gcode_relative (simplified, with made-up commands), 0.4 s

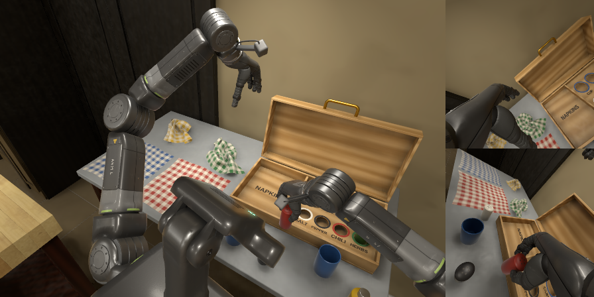R 444 -1 137, 0 0 -100, 59 81 0, 29, tips 15 24 124, 24 67 125, 6 68 125, -10 43 56, -22 42 51. L 549 225 390, 0 0 -100, -100 0 0, 96, tips 15 12 123, 21 -106 124, 4 -106 125, -13 -107 122, -28 -104 102. Base. Camera -24 -144 724, 61 49 -62, 62 -78 -1

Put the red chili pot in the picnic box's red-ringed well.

T1 G91 G1 X44.9 Y-50.8 Z0.6 A0.1 B0.4 C-11.6 S14.2
T2 G91 G1 X-0.1 Y-0.7 Z0.2
